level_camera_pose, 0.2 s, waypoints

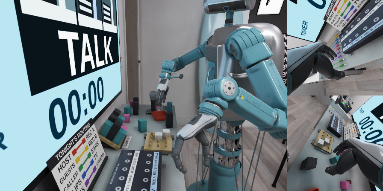R 100 324 1006, -7 100 4, -42 1 -91, 58, tips 15 10 125, 21 84 126, 4 83 126. L 133 317 432, 10 94 -33, 96 0 28, 58, tips 15 -10 124, 21 -83 125, 4 -84 125. Base. Camera 482, 0 27 96, 100 1 0
R525581502493600504458501409058t500500500i500500500m500500500 L533579358510594467596500528058t500500500i500500500m500500500 B500500500

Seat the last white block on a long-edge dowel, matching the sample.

R528580516491599506450501413058t500500499
